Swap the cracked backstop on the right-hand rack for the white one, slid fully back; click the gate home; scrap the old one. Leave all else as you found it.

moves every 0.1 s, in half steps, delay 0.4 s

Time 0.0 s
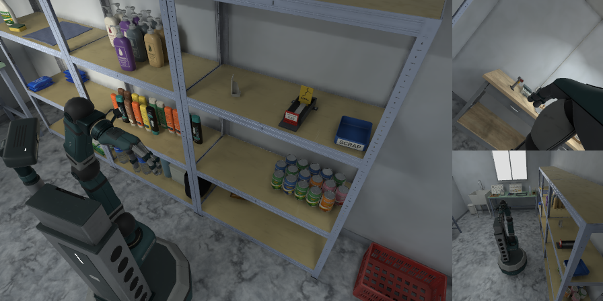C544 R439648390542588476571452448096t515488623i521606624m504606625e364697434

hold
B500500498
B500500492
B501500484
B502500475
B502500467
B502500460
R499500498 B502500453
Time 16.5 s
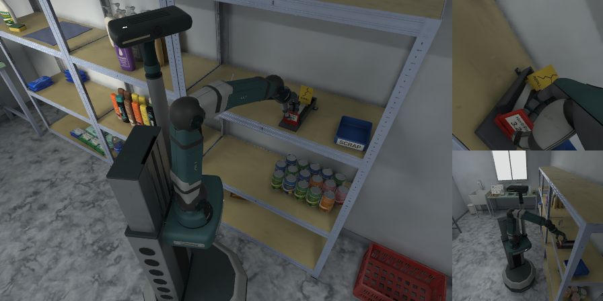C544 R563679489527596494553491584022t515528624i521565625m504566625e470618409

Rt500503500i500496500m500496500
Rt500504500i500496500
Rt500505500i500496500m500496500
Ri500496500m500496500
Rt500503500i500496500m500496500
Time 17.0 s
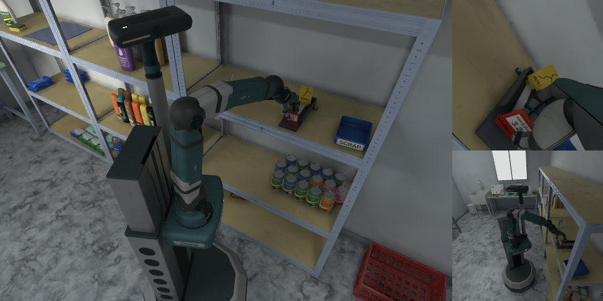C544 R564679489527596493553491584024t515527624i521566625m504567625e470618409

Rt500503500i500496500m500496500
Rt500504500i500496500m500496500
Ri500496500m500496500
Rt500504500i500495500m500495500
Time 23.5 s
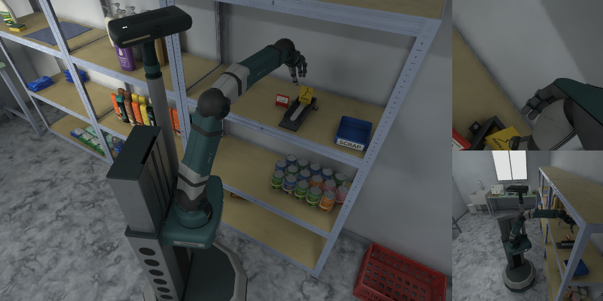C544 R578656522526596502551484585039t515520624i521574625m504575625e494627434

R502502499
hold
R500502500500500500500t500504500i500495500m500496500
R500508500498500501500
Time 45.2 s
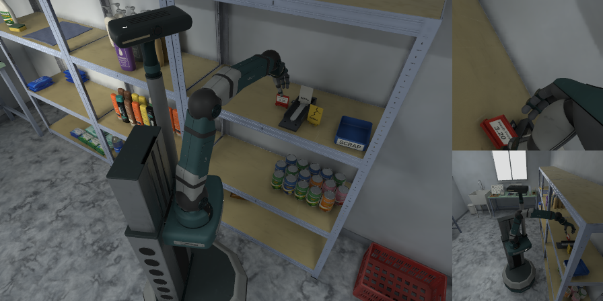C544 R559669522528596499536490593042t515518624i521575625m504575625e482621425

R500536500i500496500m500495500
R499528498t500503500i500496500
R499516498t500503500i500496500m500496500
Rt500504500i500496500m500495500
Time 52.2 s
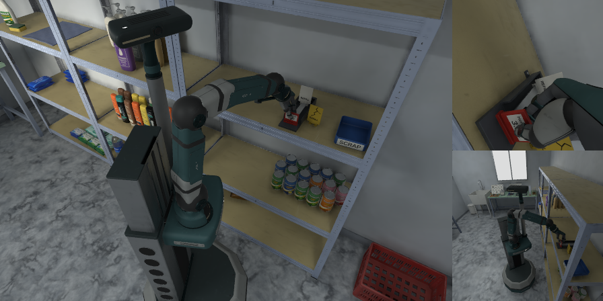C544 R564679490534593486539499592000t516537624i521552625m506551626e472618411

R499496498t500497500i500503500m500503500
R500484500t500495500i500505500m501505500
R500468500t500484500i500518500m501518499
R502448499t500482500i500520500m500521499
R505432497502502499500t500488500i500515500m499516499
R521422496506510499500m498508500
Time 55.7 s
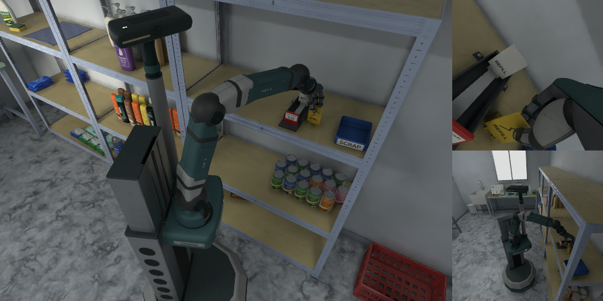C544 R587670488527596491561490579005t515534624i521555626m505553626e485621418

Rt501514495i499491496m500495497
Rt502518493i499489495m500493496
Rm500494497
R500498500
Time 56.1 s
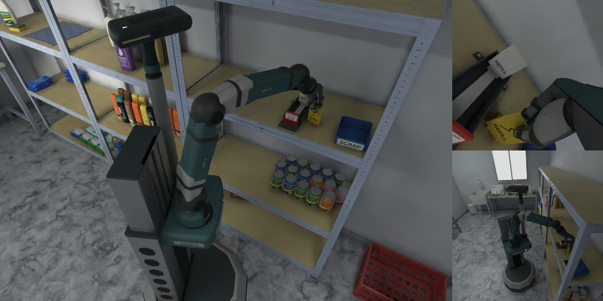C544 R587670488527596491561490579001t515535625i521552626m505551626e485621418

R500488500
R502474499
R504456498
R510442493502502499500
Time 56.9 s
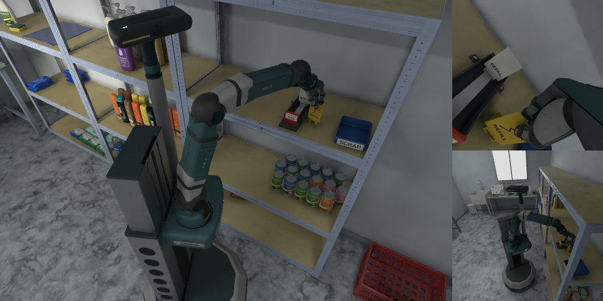C544 R587663488528596491561490578000t516537624i520551625m504550625e485621418

R583498443499516498500
R583502443495512503500
R573504450492510506500
R561506456493508508500
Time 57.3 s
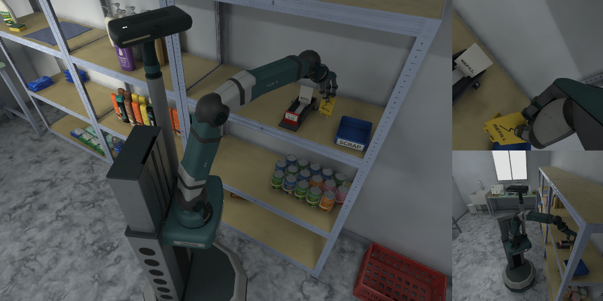C544 R599654480531595492568484571000t516537624i520551625m504550625e490622419

R540510469494504505500
R521516483
R507510492498500501500
hold
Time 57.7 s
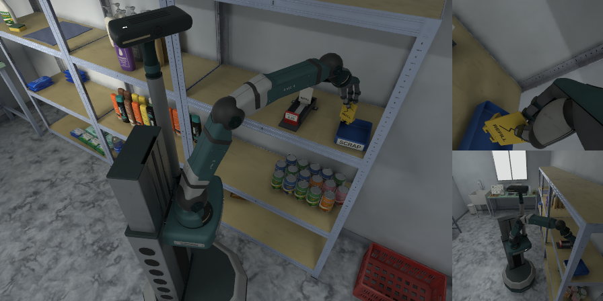C544 R615654470526595486575489566000t516537624i520551625m504550625e504628421

hold
hold
Rt501516494m501494497
hold
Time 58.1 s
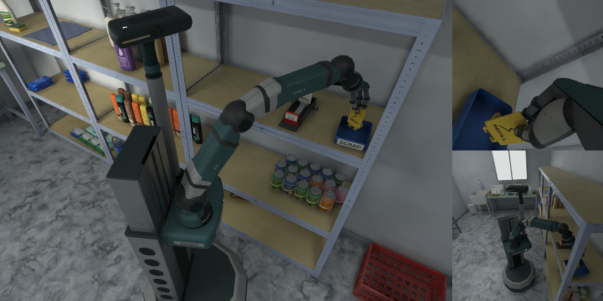C544 R619657467524596483576492565000t516537624i520551625m504550625e507630422

R500504500
R500514500
R500526500
R502538499
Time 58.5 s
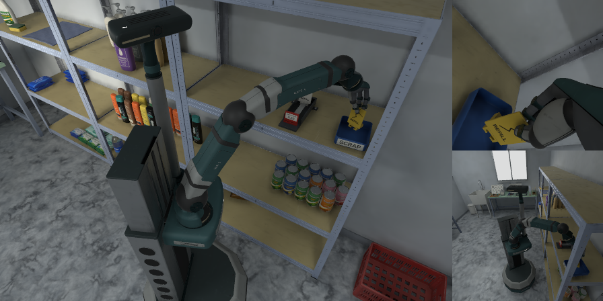C544 R619657466524596483576492565000t516537624i520551625m504550625e507630422

R502542499502500499500
R500538500
R497530499
R499522498
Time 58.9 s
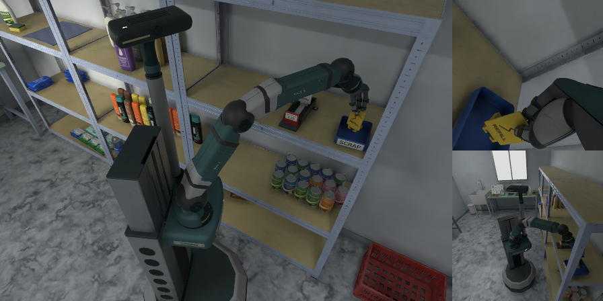C544 R619660467524596483576492565000t516537624i520551625m505550625e506629421

R500512500500500500500
R500504500
hold
R500500500
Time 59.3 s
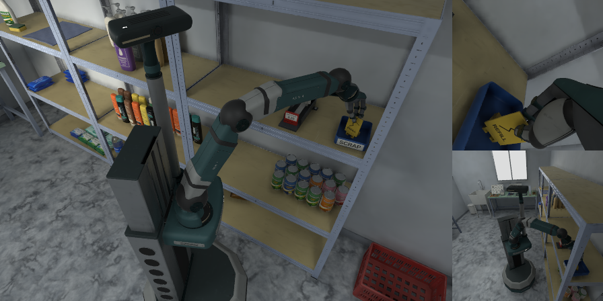C544 R619668466525596484576491565000t516537624i520551625m505550625e504628421

hold
Rt500508497i500495498m500497498
R500498500t501500500i500499500m500499500
R500496500t500498500i500502500m500502500
R500494500t500496500i500504500m500504500
R499492498t500490500i500516501m500514500
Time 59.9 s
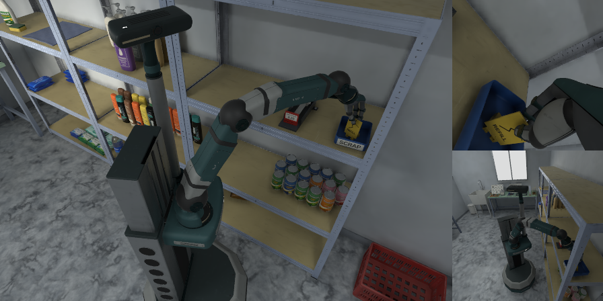C544 R619669466525596484576491565000t516537624i520551625m505550625e504628421

R499486498t499477500i500523500m500524500
R497474499t500474500i500528500m500527500
R495458498502500499500t500483500m500521500
R480444492503502496500t500493500m499512500
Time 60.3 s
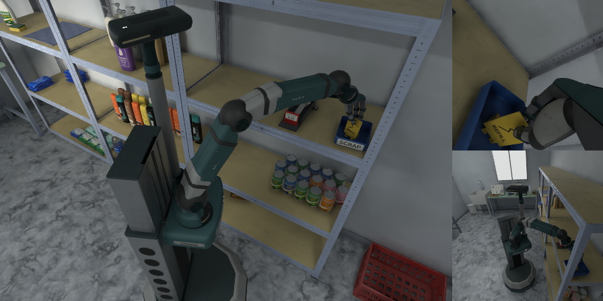C544 R619668467525596484576491565005t516534624i521554625m505553625e504628421

R458440483505502493500m499505500
R445444476506504490500
R446452478506504490500
R461466484505502493500
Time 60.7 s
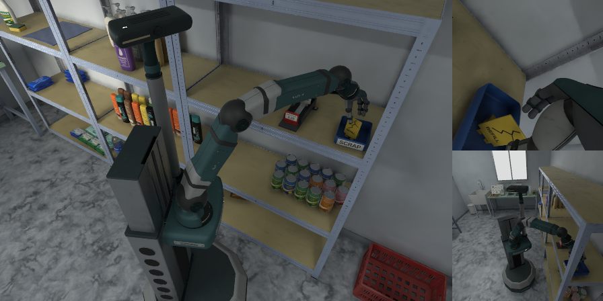C544 R618662466525595484576490564057t515509624i521582625m505582625e503627420

R472476489504502496500
R483486493
hold
hold
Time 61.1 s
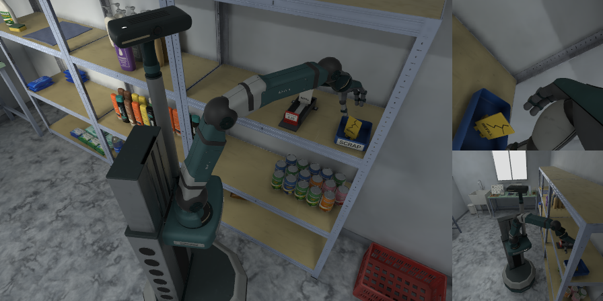C544 R608651462532594488576482562060t515509624i521584625m504585625e489621415

hold
hold
hold
hold
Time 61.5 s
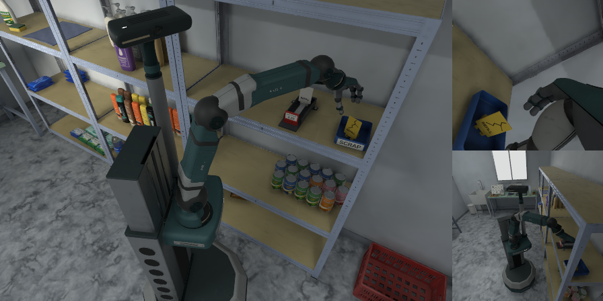C544 R605648461533594490577480561060t515509624i521584625m504585625e487621414

hold
hold
hold
hold
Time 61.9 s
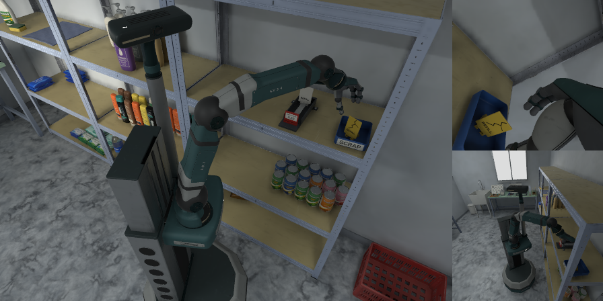C544 R605648461533594489577480561060t515509624i521584625m504585625e487621414

hold
hold
hold
hold
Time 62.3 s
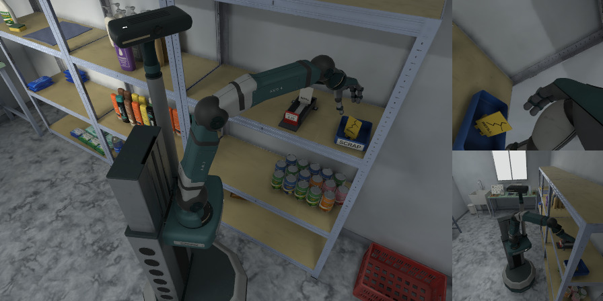C544 R605648461533594489577480561060t515509624i521584625m504585625e487621414

done
